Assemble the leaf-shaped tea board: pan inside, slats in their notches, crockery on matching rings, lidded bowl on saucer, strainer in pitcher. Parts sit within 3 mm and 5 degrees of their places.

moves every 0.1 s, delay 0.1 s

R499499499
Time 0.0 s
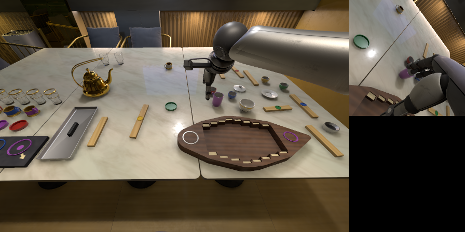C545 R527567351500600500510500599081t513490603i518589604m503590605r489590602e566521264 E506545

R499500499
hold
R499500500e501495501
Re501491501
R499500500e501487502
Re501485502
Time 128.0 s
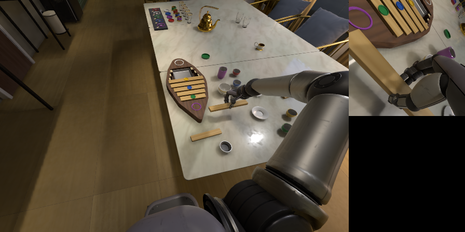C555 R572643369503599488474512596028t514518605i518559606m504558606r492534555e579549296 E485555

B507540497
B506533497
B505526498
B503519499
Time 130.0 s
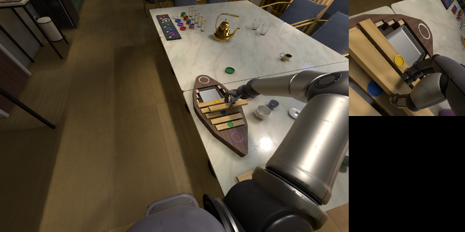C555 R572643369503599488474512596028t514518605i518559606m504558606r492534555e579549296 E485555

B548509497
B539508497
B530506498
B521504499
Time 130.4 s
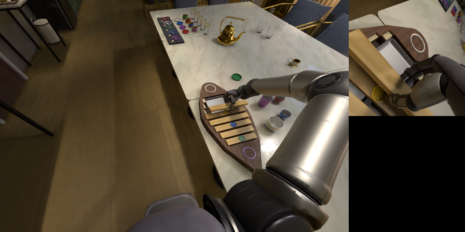C555 R572643369503599488474513596028t514518605i518559606m504558606r492534555e579549295 E485555

B511502499
hold
hold
hold
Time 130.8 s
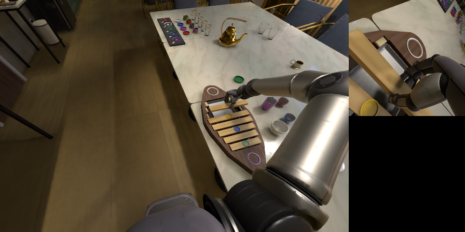C555 R572643369503599488474513596028t514518605i518559606m504558606r492534555e579549295 E485555

hold
R498501501
R497510501498499499500
R496520501497498499500
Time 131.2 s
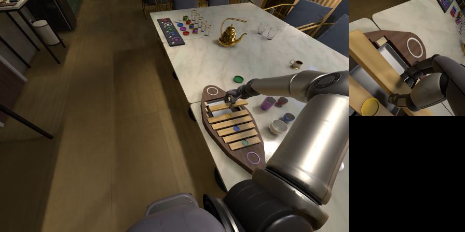C555 R572643369503599488474512596028t514518605i518559606m504558606r492534555e578549296 E485555

R496528501497498499500
R497528502498499499500
R498520501
hold
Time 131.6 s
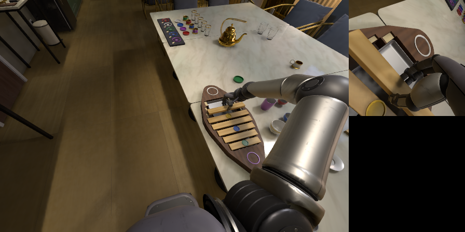C555 R571651370504599485472516595028t514518605i518559606m504558606r492534555e577555299 E485555

R499503499
hold
hold
hold
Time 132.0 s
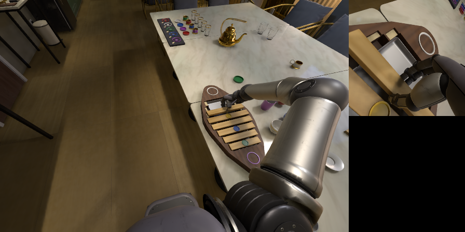C555 R571654370505599485472516595028t514518605i518559606m504558606r492534555e577557300 E485555

R499499499500499500500
hold
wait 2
R499500498499500500500
R499501498
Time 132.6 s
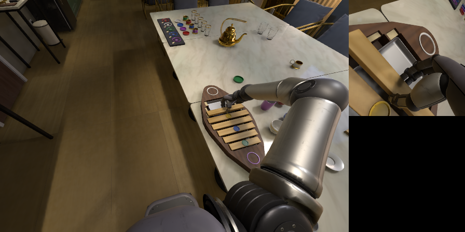C555 R571654370505599485472516595028t514518605i518559606m504558606r492534555e577557300 E485555

R499504499
R499506500
hold
hold
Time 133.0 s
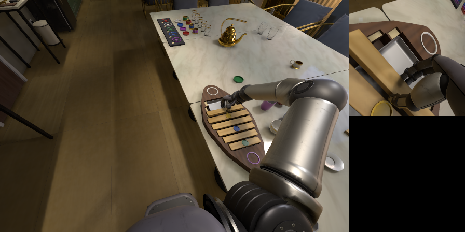C555 R571655370505599484472517594028t514518605i518559606m504558606r492534555e577558301 E485555

R500500499
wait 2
R499499499
Rt498496500i500505500m500505500
Rt498493500m500504500
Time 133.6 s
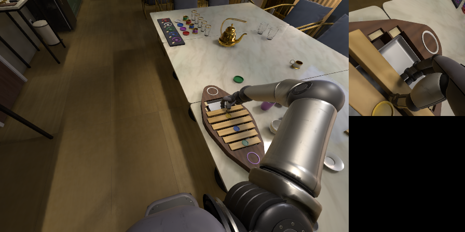C555 R571656370505599484472517594028t514518605i518559606m504558606r492534555e577559301 E485555

Rt498490499m500504499
Rt499491499i500504500m500505500
Rt499491499i500502500m500502500
Ri500501500
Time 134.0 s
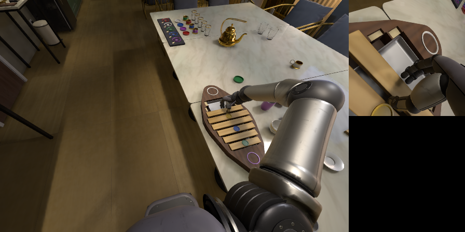C555 R571656370505599484472517594037t513514605i518564606m504563605r492534555e577559301 E485555

Rt500494500
Rt501497501i500499500
Rt501498501
hold
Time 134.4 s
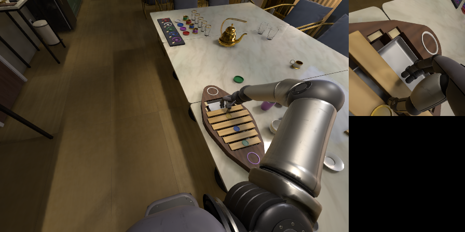C555 R571656370505599484472517594039t513513604i518565606m504564606r492534555e577559301 E485555

Rt501498501
hold
hold
hold
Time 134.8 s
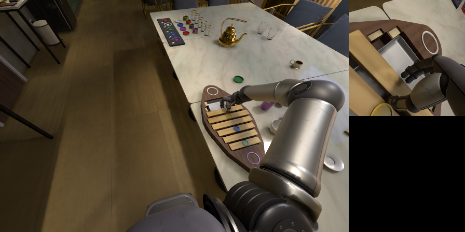C555 R571656370505599484472517594037t514515605i518564606m504564606r492534555e577559301 E485555

hold
R499495499
R499490500
R500480501501501500500
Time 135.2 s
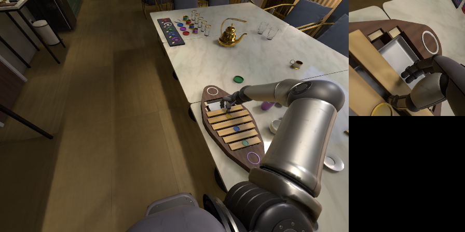C555 R571656370505599484472517594036t514515606i518564606m504564606r492534555e577558301 E485555

R502472503503502500500
R511470510508505501500i500501500
R519474517512508502500
R522482518513509503500
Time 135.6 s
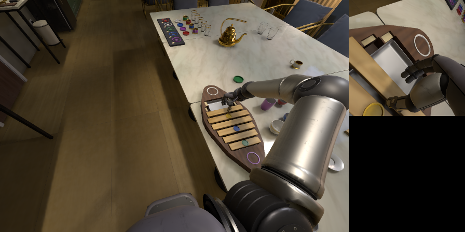C555 R572649371504599487473514595040t514512606i518564606m504564606r492534555e577554299 E485555

R519487516511508503500m500501500
R512493510508505502500
hold
hold
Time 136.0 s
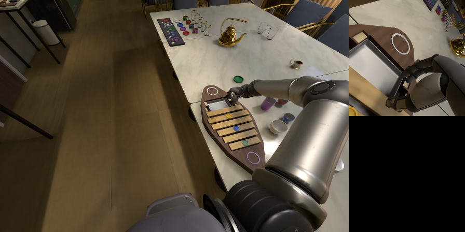C555 R578644377500600499482501598040t514511606i518565606m504564606r492534555e581555296 E485555

hold
hold
B499500500
B493499502
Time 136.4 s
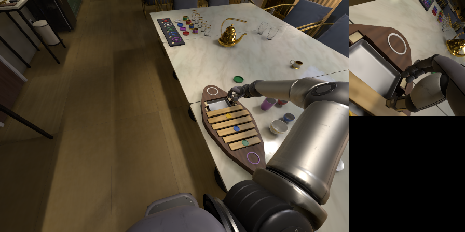C555 R579644378500600501482499598041t514511606i518565606m504565606r492534555e582555296 E485555

B483498505
B471498508
B460497511
B450495513
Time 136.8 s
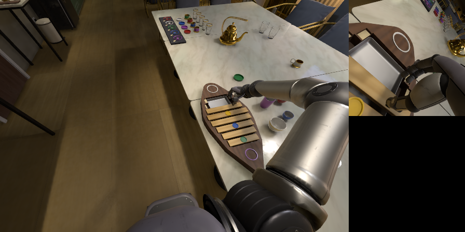C555 R579644377500600500482500598041t514511606i518565606m504565606r492534555e582555296 E485555

B443494515
B438494517
B436494518
B436494518
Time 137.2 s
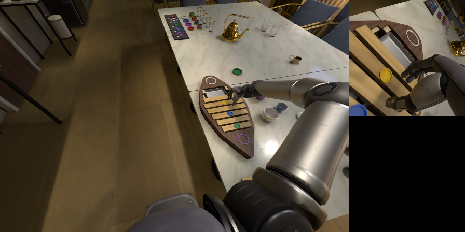C555 R579644378500600500482500598041t514511606i518565606m504565606r492534555e581555298 E485555

B438494517
R499499500 B443495515
B450495513
B459496511
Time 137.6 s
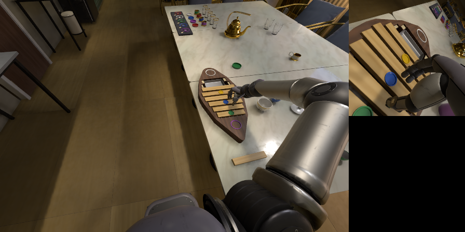C555 R578644378500600501483499598041t514511606i518565606m504565606r492534555e581556299 E485555

B470497509
B482499506
B492498502
B493493500
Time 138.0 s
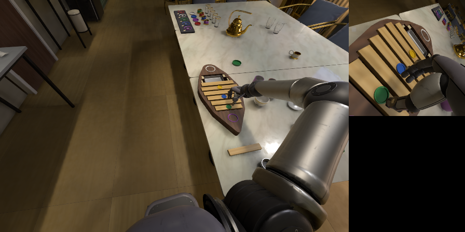C555 R578644378500600501482499598041t514511606i518565606m504565606r492534555e581555297 E485555

B486483500
B475471501
B467462501
B462457501
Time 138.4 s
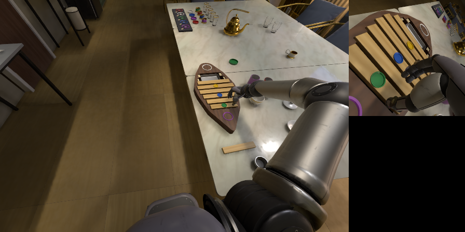C555 R579644377500600500483500598041t514511606i518565606m504565606r492534555e581555296 E485555

B462457501
B465460501
B470466501
B478475501
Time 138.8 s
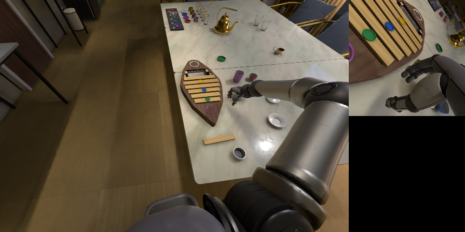C555 R578644378500600501482499598041t514511606i518565606m504565606r492534555e578555297 E485555

B488487500
B497495500
B500494500
B498487501
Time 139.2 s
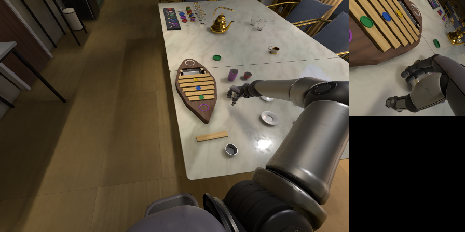C555 R578644378500600501482499598041t514511606i518565606m504565606r492534555e581555296 E485555

B496479502
B494471502
B493464502
B491458503
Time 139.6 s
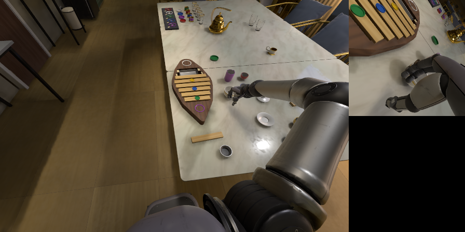C555 R579644378500600501482500598041t514511606i518565606m504565606r492534555e580556296 E485555

B490453503
B490448503
B489443504
B488438504
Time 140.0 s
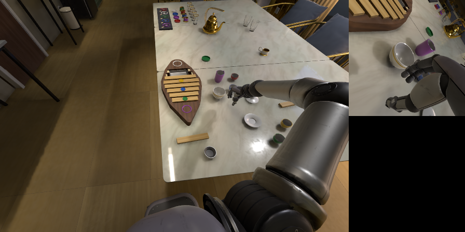C555 R579644378500600501483499598041t514511606i518565606m504565606r492534555e579556296 E485555

B487435504
B487433504
B487431505
B486430505
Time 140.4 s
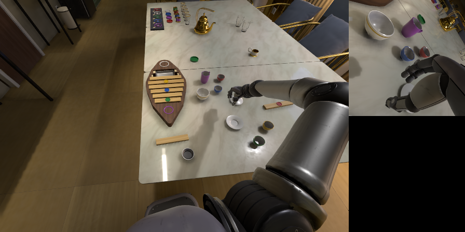C555 R579644378500600501482499598041t514511606i518565606m504565606r492534555e578556295 E485555

B486430504
B486430504
B487431505
B487434505
